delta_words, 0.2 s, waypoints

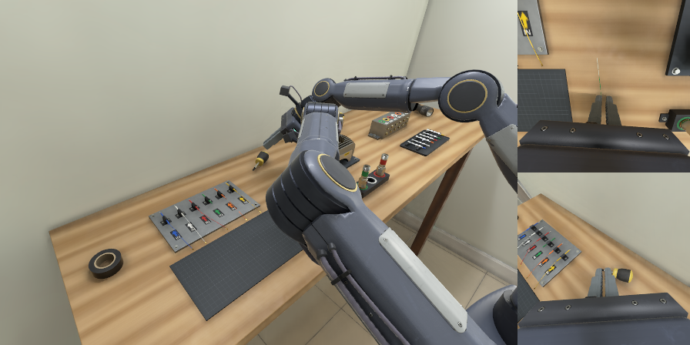R 32 401 748, -70 71 6, 9 0 100, 4. L 136 467 573, 0 100 0, 82 0 57, 7. Camera 499, 1 56 83, 100 -1 0

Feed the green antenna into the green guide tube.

R left 1 tipaway 0 open 3 L left 1 down 1 near 1 open 1
